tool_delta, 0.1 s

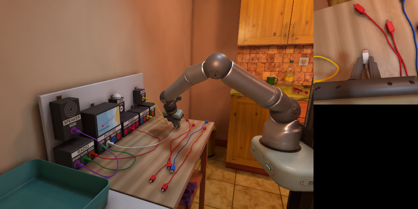R 115 436 1133, 29 87 41, 81 0 -58, 14. Base. Camera 454, 0 26 97, 100 1 0

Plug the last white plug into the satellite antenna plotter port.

R504501492500500499487 B500500500
